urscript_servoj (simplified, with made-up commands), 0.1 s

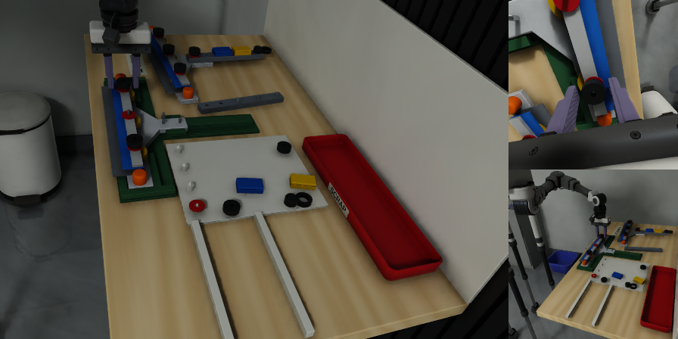R joints -99 100 101 124 87 75 67, 553 245 55, 0 -2 -100, -100 1 0, 39. Torso joints 637. Base. Camera 512 -601 536, 31 71 -64, 95 -29 15
servoj([-1.7283, 1.7455, 1.7612, 2.1649, 1.5151, 1.3055, 1.1703])
rq_move(165)
set_torso([0.637])
set_base([0.000, 0.000, 0.0000])

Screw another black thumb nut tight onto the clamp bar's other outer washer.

servoj([-1.7260, 1.7559, 1.7666, 2.1655, 1.5101, 1.2960, 0.6551])
set_base([0.000, 0.000, -0.0002])
